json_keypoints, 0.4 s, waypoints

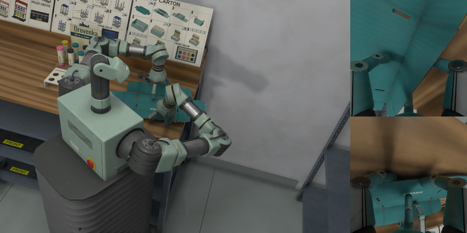R 424 88 15, 9 37 -92, -30 89 33, 50, tips 0 -36 135, 24 19 130, -27 16 132. L 541 245 16, 2 1 -100, -7 100 1, 63, tips 0 35 137, 40 -27 142, -31 -18 137. Base. Camera -535 -798 1232, 57 47 -68, 71 -70 11
{"right": {"points": [413.4, 43.9, 125.7, 435.1, 57.1, 3.3, 413.9, 119.4, 26.1], "thumb": [0.0, -35.8, 135.1], "index": [24.5, 19.1, 130.3], "middle": [-27.4, 15.9, 132.4]}, "left": {"points": [538.5, 244.4, 135.9, 538.5, 286.8, 16.2, 544.1, 203.7, 15.7], "thumb": [0.0, 35.0, 136.6], "index": [39.8, -26.7, 141.8], "middle": [-31.2, -17.9, 137.1]}, "base": [0.0, 0.0, 0.000]}

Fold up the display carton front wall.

{"right": {"points": [410.7, 57.0, 138.4, 442.8, 59.7, 17.9, 424.2, 123.5, 33.7], "thumb": [0.0, -28.6, 132.4], "index": [31.5, 14.2, 134.4], "middle": [-27.4, 15.4, 132.7]}, "left": {"points": [529.6, 237.6, 117.2, 529.3, 279.7, -2.3, 534.4, 198.8, -3.3], "thumb": [0.0, 36.0, 137.6], "index": [38.6, -19.1, 140.4], "middle": [-30.8, -18.2, 137.1]}, "base": [-0.1, -0.2, 0.000]}
